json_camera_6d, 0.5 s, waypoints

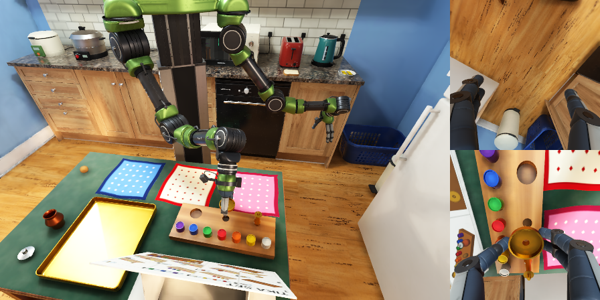R 5 186 748, 0 77 63, 12 -63 77, 45, tips 0 -31 145, 12 30 146, -12 32 146. L 583 -101 1330, 0 77 63, -32 -60 73, 126, tips 0 75 145, 12 -74 147, -12 -74 147. Base. Camera 1534, 0 -78 -63
{"right": {"position": [0.005, 0.186, 0.748], "rotation": [-0.992, -0.081, 0.095, 0.125, -0.629, 0.767], "gripper": 0.045, "thumb": [0.000, -0.031, 0.145], "index": [0.012, 0.030, 0.146], "middle": [-0.012, 0.032, 0.146]}, "left": {"position": [0.583, -0.101, 1.330], "rotation": [-0.947, 0.203, -0.248, -0.320, -0.599, 0.734], "gripper": 0.126, "thumb": [0.000, 0.075, 0.145], "index": [0.012, -0.074, 0.147], "middle": [-0.012, -0.074, 0.147]}, "base": [0.000, 0.000, 0.000]}

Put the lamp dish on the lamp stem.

{"right": {"position": [0.045, 0.190, 0.741], "rotation": [-0.996, -0.050, 0.068, 0.084, -0.631, 0.771], "gripper": 0.030, "thumb": [0.000, -0.017, 0.142], "index": [0.012, 0.017, 0.143], "middle": [-0.012, 0.020, 0.143]}, "left": {"position": [0.583, -0.101, 1.330], "rotation": [-0.947, 0.203, -0.248, -0.320, -0.599, 0.734], "gripper": 0.126, "thumb": [0.000, 0.075, 0.145], "index": [0.012, -0.074, 0.147], "middle": [-0.012, -0.074, 0.147]}, "base": [0.000, 0.000, 0.000]}
